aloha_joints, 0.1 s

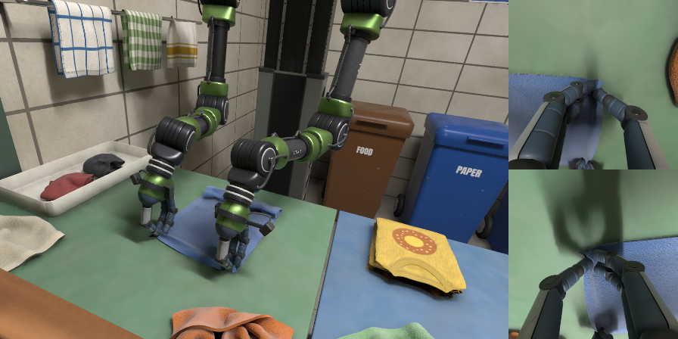R joints -14 4 96 -15 -62 -157, 544 -129 821, 0 0 -100, -99 11 0, 0, tips 0 -9 146, 12 7 147, -12 7 147. L joints -18 8 90 -9 -59 -166, 568 77 821, 1 0 -100, 99 -11 1, 0, tips 0 8 146, 12 -5 147, -12 -4 147. Torso joints 656. Base. Camera 1011 264 1273, -86 -29 -43, -36 93 8
[-0.318, 0.148, 1.566, -0.161, -1.026, -2.897, 0.00, 0.000, 0.008, 0.146, 0.012, -0.005, 0.147, -0.012, -0.004, 0.147, -0.249, 0.063, 1.671, -0.260, -1.080, -2.738, 0.00, 0.000, -0.009, 0.146, 0.012, 0.007, 0.147, -0.012, 0.007, 0.147, 0.656, 0.000, 0.000, 0.000]

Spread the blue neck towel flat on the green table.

[-0.321, 0.134, 1.631, -0.176, -1.055, -2.884, 0.00, 0.000, -0.005, 0.140, 0.012, 0.006, 0.143, -0.012, 0.006, 0.142, -0.252, 0.057, 1.729, -0.266, -1.108, -2.745, 0.00, 0.000, 0.006, 0.140, 0.012, -0.004, 0.143, -0.012, -0.003, 0.143, 0.656, 0.000, 0.000, 0.000]
